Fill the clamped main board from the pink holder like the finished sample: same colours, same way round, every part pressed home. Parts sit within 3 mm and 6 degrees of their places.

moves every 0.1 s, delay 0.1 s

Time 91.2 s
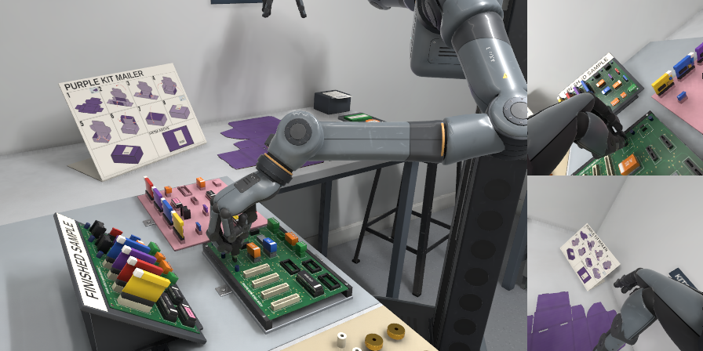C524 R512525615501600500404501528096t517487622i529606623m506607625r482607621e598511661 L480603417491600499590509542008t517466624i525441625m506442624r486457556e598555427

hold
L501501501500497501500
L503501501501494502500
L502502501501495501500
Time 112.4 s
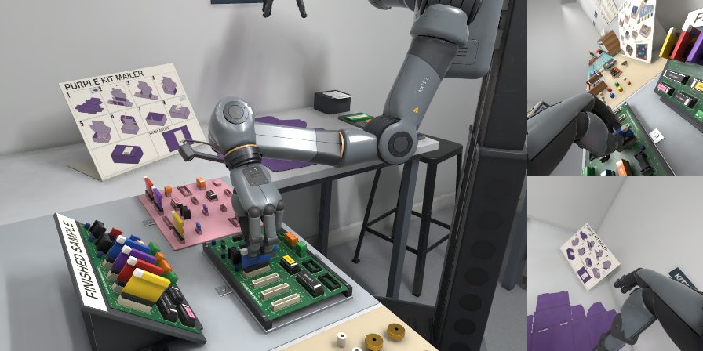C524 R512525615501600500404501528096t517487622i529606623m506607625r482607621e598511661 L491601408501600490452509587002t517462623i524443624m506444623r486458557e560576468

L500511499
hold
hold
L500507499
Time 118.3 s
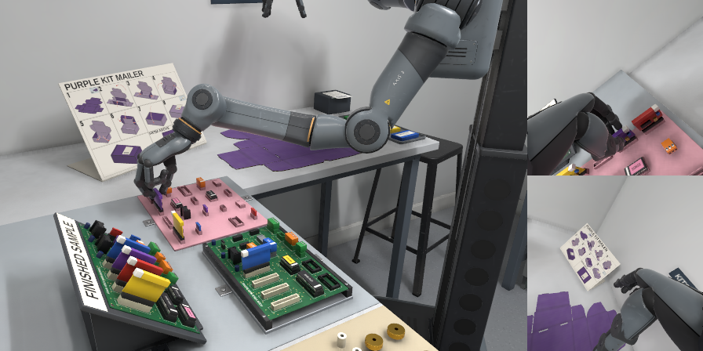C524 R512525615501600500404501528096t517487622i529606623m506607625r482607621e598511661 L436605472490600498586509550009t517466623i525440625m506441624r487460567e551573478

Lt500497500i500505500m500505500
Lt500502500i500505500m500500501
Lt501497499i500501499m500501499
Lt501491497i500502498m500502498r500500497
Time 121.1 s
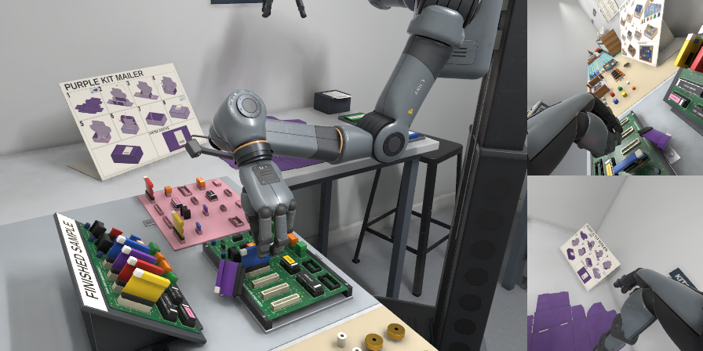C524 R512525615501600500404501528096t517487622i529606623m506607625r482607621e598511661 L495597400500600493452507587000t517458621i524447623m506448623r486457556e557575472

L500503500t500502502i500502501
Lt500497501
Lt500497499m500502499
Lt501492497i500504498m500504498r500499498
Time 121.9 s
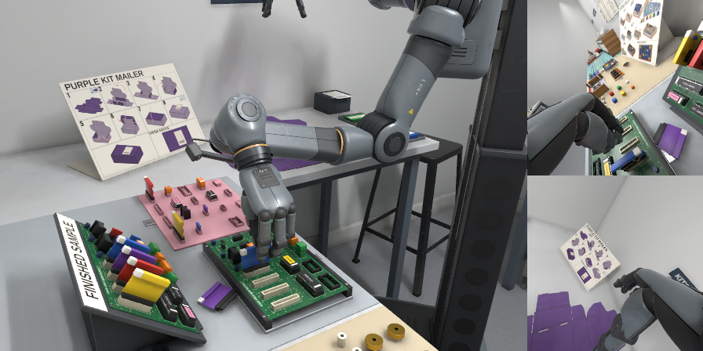C524 R512525615501600500404501528096t517487622i529606623m506607625r482607621e598511661 L495598400500600492452507587000t517459623i524448625m506450624r487460564e557576473

L499487500500503500500t500512501i501488501m500486502r500500501
L498484499500511500500t500525501i502477501m500476501r500500503
L495489498500523500500t500528500i502476500m500474500r500500504
L493495498501532501500i502481499m500480499
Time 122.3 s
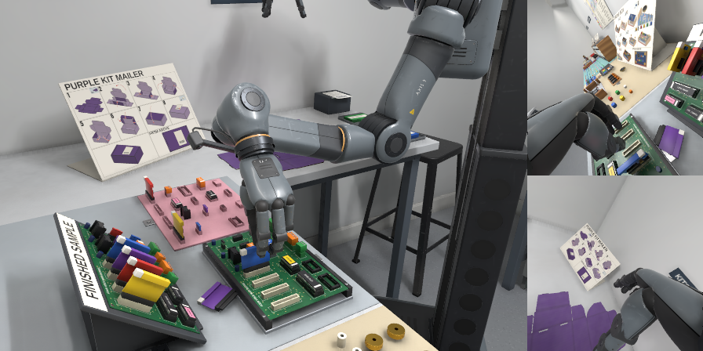C524 R512525615501600500404501528096t517487622i529606623m506607625r482607621e598511661 L494593400499600492463507593025t517474625i525432626m506433625r487460565e558576472

L492498498501537501500e532508487
L492500497501539501500e535506482
L492501497501539500500e532503482
L491501498501539500500e527500482
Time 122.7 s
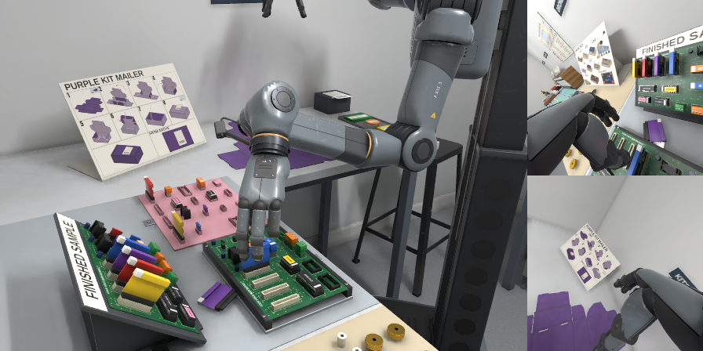C524 R512525615501600500404501528096t517487622i529606623m506607625r482607621e598511661 L491593399496600493509507599053t516488624i527419625m506418625r487460567e570579467

L491502498501539500500
L491502497501539501500
L491503497502539501500
L491503497502539500500
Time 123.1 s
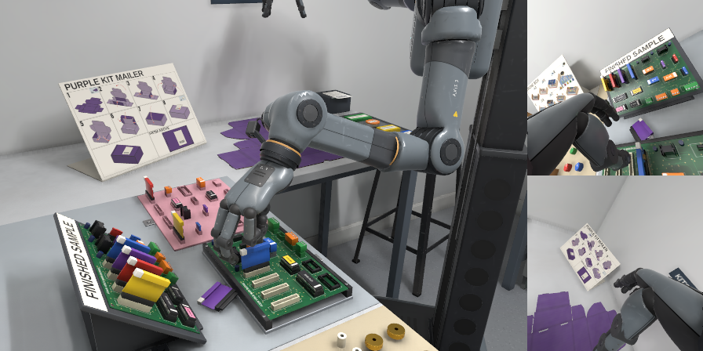C524 R512525615501600500404501528096t517487622i529606623m506607625r482607621e598511661 L486593399493600497567507574054t516489623i527418625m506418625r487460567e580578459

L491504497501539500500
L491505497501539500500
L491507497502539499500
L491508497502540499500
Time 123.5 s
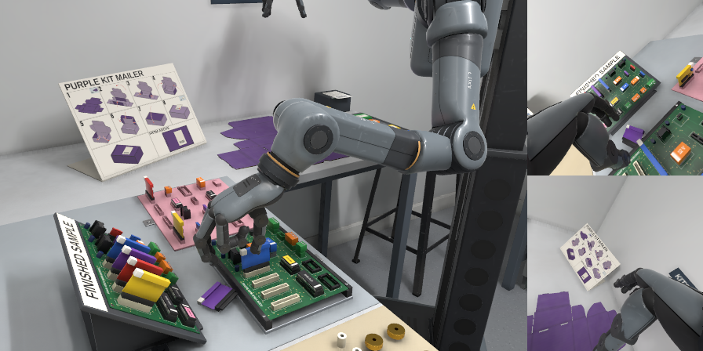C524 R512525615501600500404501528096t517487622i529606623m506607625r482607621e598511661 L482595398495600501597505524054t516489623i527418625m506418625r487460567e584572446

L491509498502539499500
L490512498501538500500
L490517498501537500500
L493519499501530499500
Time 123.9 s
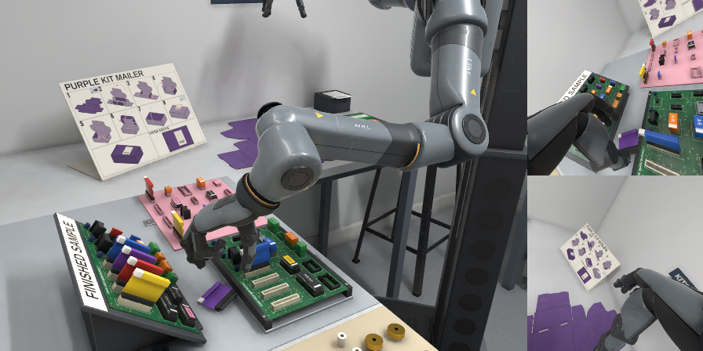C524 R512525615501600500404501528096t517487622i529606623m506607625r482607621e598511661 L479599398498600504597503474054t516489623i527418625m506418625r487460567e577562434

L496518500500519500500
L498515500500510500500
L500509500
L500505500
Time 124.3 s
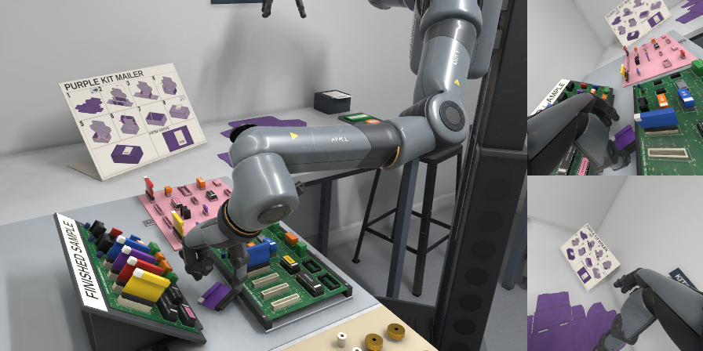C524 R512526615501600500404501528096t517487622i529606623m506607625r482607621e598511661 L476607397500600504584503445054t516489623i527418625m506418625r487460567e567556431

L500503501
L500502501
hold
hold
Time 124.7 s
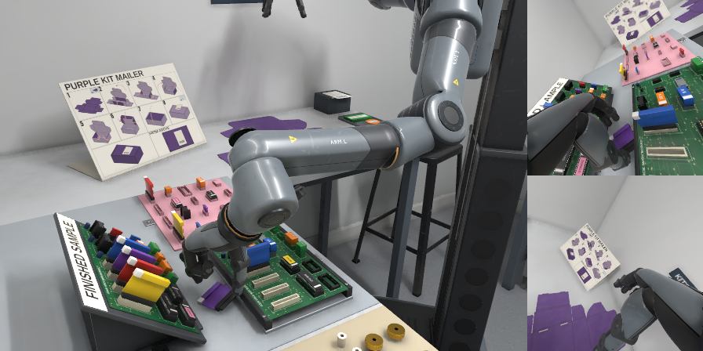C524 R512525615501600500404501528096t517487622i529606623m506607625r482607621e598511661 L476608397500600504584503445054t516489623i527418625m506418625r487460567e566556431

hold
L501507500
L501513500500500499500
L500514500
L500510500
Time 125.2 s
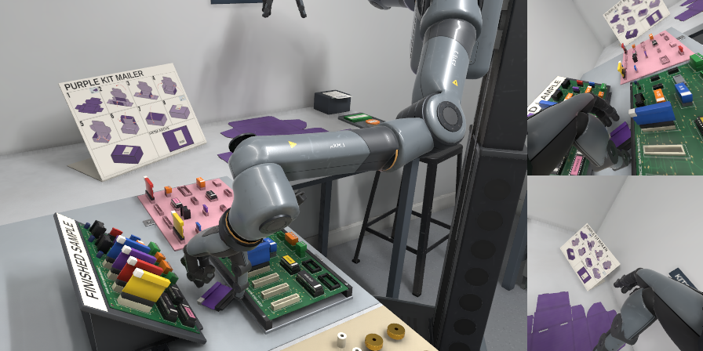C524 R512525615501600500404501528096t517487622i529606623m506607625r482607621e598511661 L477611398500600505584502445054t516489623i527418625m506418625r487460567e565557432

L501507500
L501504500
L500502500
L500502501
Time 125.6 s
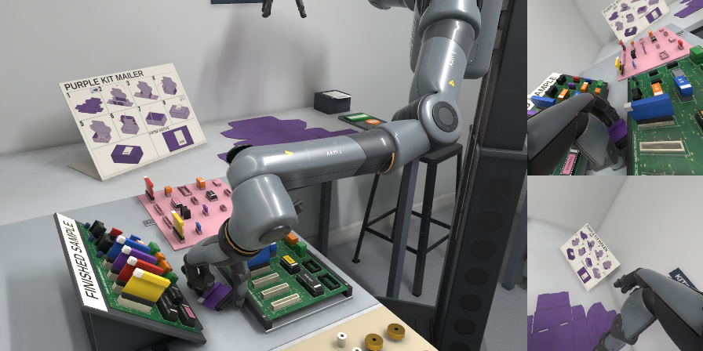C524 R512525615501600500404501528096t517487622i529606623m506607625r482607621e598511661 L476614397501600504584502445054t516489623i527418625m506418624r487460567e564557432

Lt501500500
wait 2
L501502500501500501500t501494500i500505500m500504500
L502502501t500494500
L502502501501499501500i500505500m500505500
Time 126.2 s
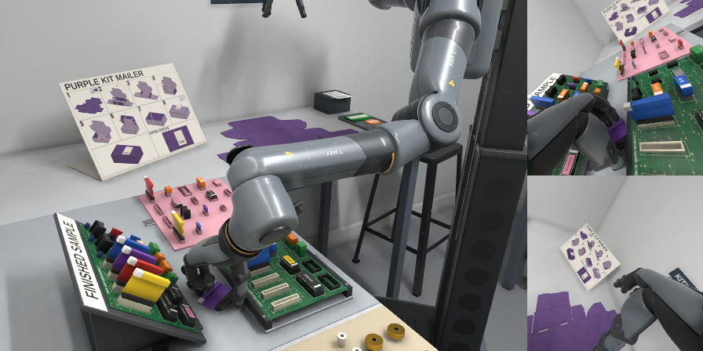C524 R512525615501600500404501528096t517487622i529606623m506607625r482607621e598511661 L476615397500600505584503445053t517488623i527419625m506419624r487460567e564557433

Lt501495500i500505500m500504500
Li500501500m500499500
Lt501495500i500499500m500499500
L500501500i500499500
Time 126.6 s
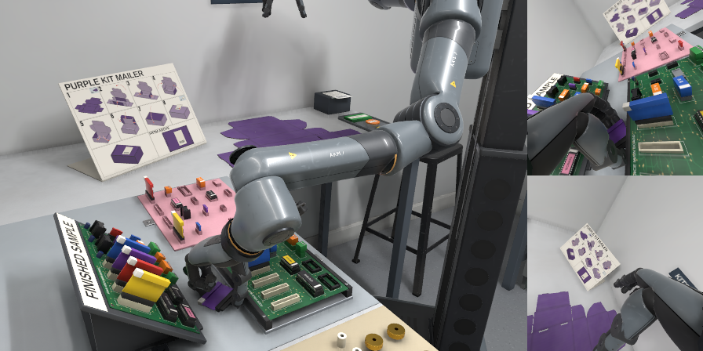C524 R512525615501600500404501528096t517487622i529606623m506607625r482607621e598511661 L477614398499600505584504446047t516486623i526423625m506422624r487460567e565557433

L500500500t501495500
L499498500t501499500
L499495500t501496500i500503500m500502500
L499492500t501491499i500506499m500505499r500500497
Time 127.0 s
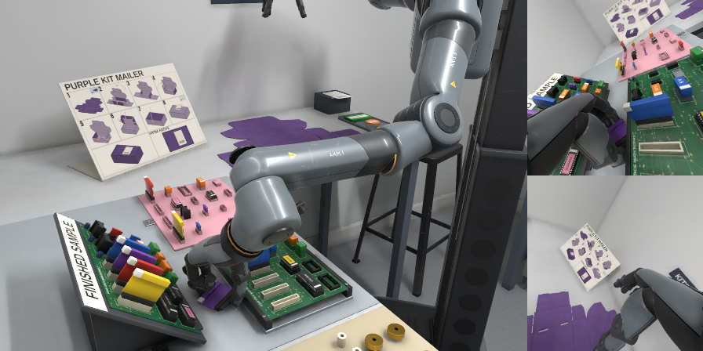C524 R512525615501600500404501528096t517487622i529606623m506607625r482607621e598511661 L476614398499600506584504446046t516484624i526422625m506421624r487460567e565557433

L500490499t501487498i499508499m500507499
L500489499t501487498r500500497
L500489500t501486498i499507499m500506499r500500497
L499490500r500500497
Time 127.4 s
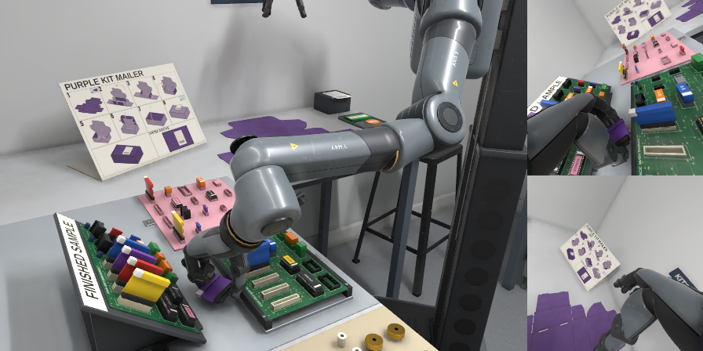C524 R512525615501600500404501528096t517487622i529606623m506607625r482607621e598511661 L476610398499600506584504446043t516483623i526423625m506423624r487460564e566557432

L500491500r500500497
L500494500r500500497
L500497500
Lr500499497
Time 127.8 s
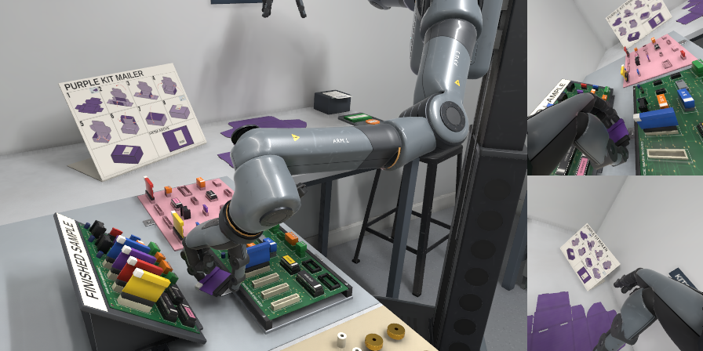C524 R512525615501600500404501528096t517487622i529606623m506607625r482607621e598511661 L476607398499600505584504446043t516483624i526423625m506423624r487459560e567557431

hold
hold
L502489499500501500500t501487498r500499499
L507479498500503501500
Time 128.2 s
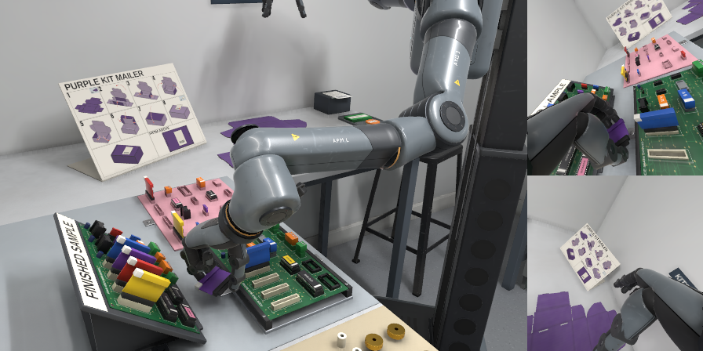C524 R512525615501600500404501528096t517487622i529606623m506607625r482607621e598511661 L476606398499600506584504446043t516483624i526423625m506423624r487459557e567556431

L524477494499512503500
L544484490498521505500
L555495487498526506500
L554508487499527506500
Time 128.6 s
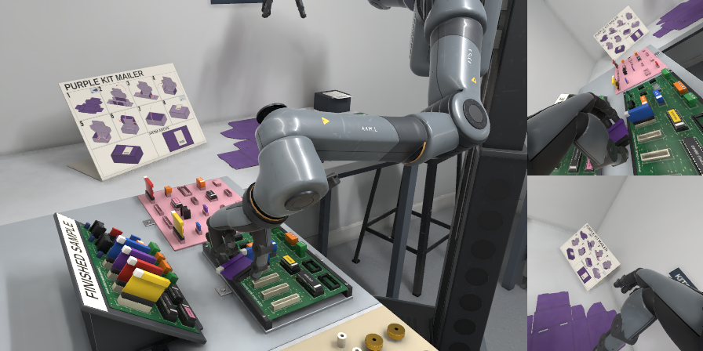C524 R512526615501600500404501528096t517487622i529606623m506607625r482607621e598511661 L489598395494600503570506429043t516483623i526423625m506423624r487458557e574555428

L538515491500520504500
L519517496500510502500
L507514499
L502509500500501500500
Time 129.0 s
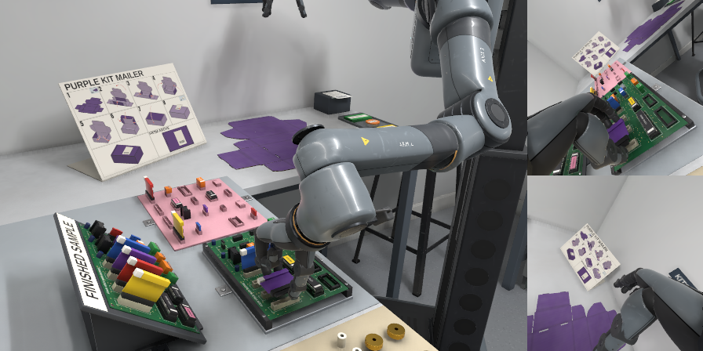C524 R512525615501600500404501528096t517487622i529606623m506607625r482607621e598511661 L502604392490599504551508414043t516483623i526423625m506423624r487458557e581555426

L500504500
hold
L500501500
hold
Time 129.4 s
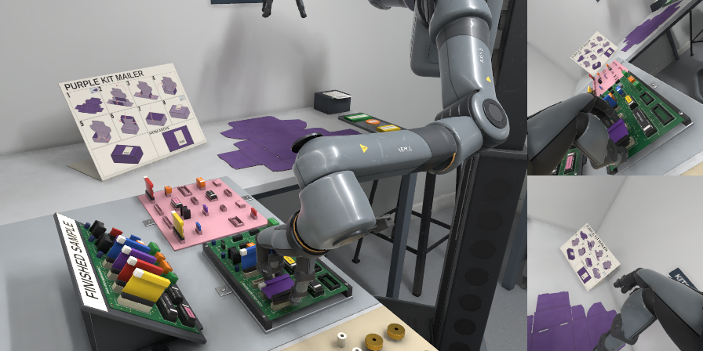C524 R512525615501600500404501528096t517487622i529606623m506607625r482607621e598511661 L502606391490599504550508414043t516483623i526423625m506423624r487458557e581555426

hold
hold
L501502500499500499500
L501504501497500499500
L500504501
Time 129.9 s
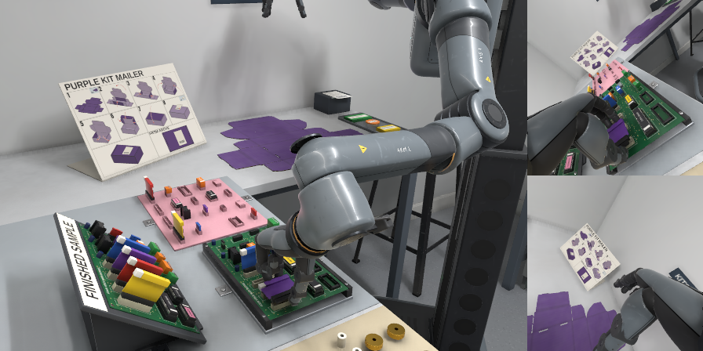C524 R512525615501600500404501528096t517487622i529606623m506607625r482607621e598511661 L502606392490599503551508414043t516483623i526423625m506423624r487458557e581555426

L500503500
L500502500
L500502500
hold
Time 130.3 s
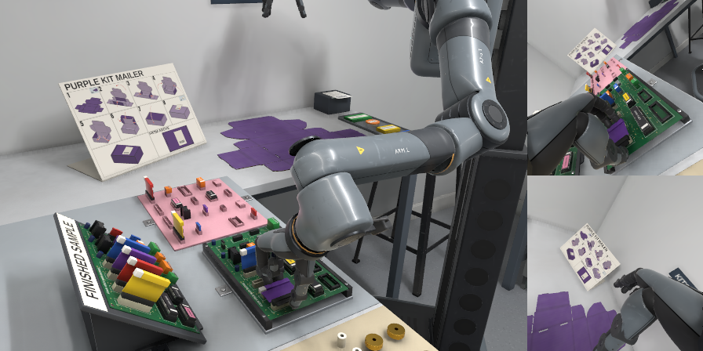C524 R512525615501600500404501528096t517487622i529606623m506607625r482607621e598511661 L502608392491600501551506414043t516483623i526423625m506423624r487458557e581556427

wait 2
Lt500490499i500505500m500505499
Lt500497500i500502500m500502500
Lt500501500i500499500m500499500
Lt500501500i500499500
Lt500502500i500498500m500498500
Lt500502500i500497500m500497500
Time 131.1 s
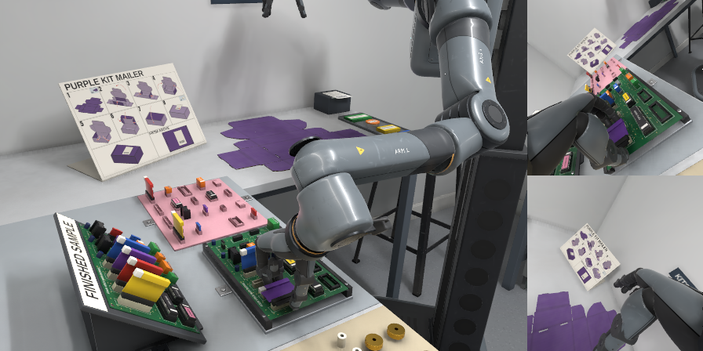C524 R512525615501600500404501528096t517487622i529606623m506607625r482607621e598511661 L502608392491600501551506414047t515485624i526422625m506421624r487458557e581556427

Lt500503500i500497500m500497500
Lt501503500m500498500r500501502
Lr500501505
Lt501501500r500501505
Lr500501506
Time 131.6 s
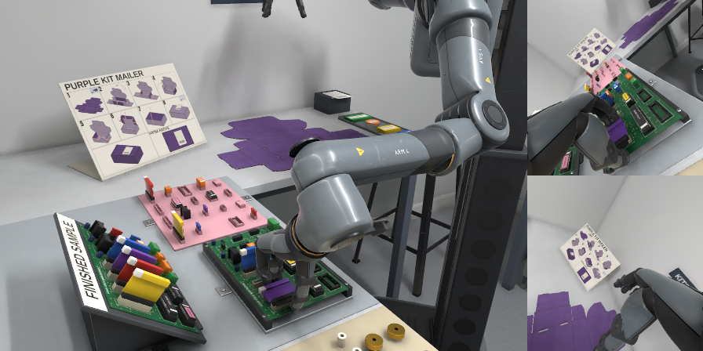C524 R512525615501600500404501528096t517487622i529606623m506607625r482607621e598511661 L502608392491600501551506414053t516488624i527419625m506418624r487459559e581556427

Lr500501505
L500498500
L500490500500499500500r500500502
L500482500499496501500r500500501
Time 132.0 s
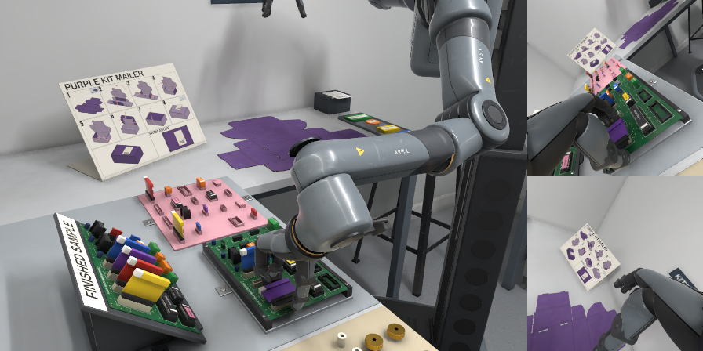C524 R512525615501600500404501528096t517487622i529606623m506607625r482607621e598511661 L502608392491600501551506414053t516488624i527419625m506418624r487460565e581556427

L500481501497485504500r500500501e523512508
L500484503495474507500e535522518
L500488504493467508500e540526527
L499491505492465509500e536525533
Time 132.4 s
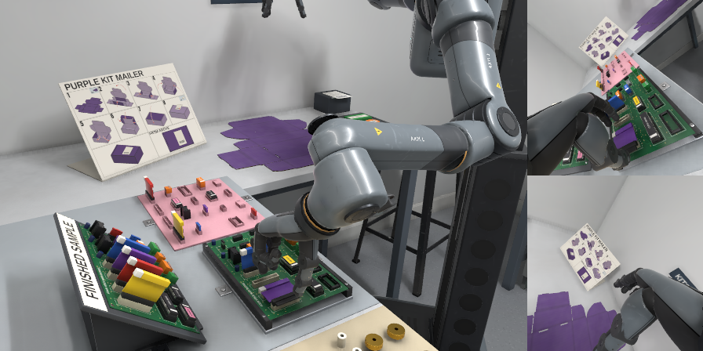C524 R512525615501600500404501528096t517487622i529606623m506607625r482607621e598511661 L502601392486599494567505426053t516488624i527419625m506418624r487460566e590560430

L498495505490464508500e529525538
L497497505489463507500e519525543
L495498506488464505500e505526546
L494498506488464503500e493524547
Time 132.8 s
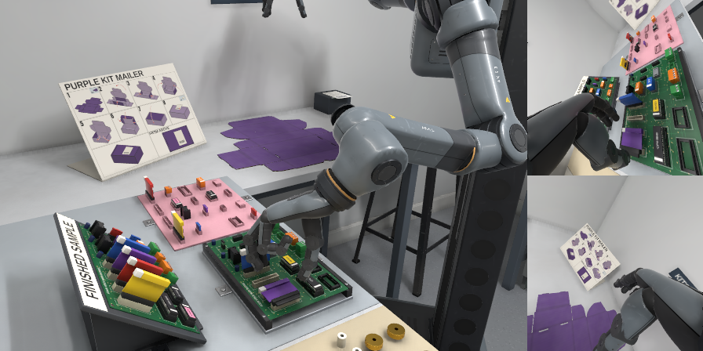C524 R512525615501600500404501528096t517487622i529606623m506607625r482607621e598511661 L502598393484595473595508470053t516488624i527419625m506418624r487460567e603571446

L494499506487464501500e490517536
L494500506487464499500e490509520
L494502505488465498500e486504506
L494502503488468497500e477504503
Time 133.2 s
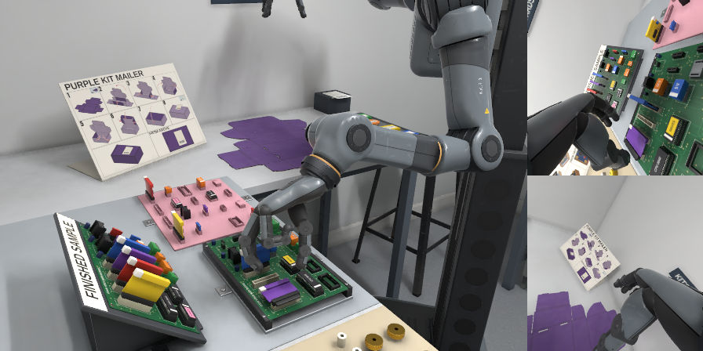C524 R512526615501600500404501528096t517487622i529606623m506607625r482607621e598511661 L500597394502588453597510521053t516488624i527419625m506418624r487460567e599578461

L495502502491476497500e476504505
L496502502494484498500
L498502501497491499500
L500502500499495499500
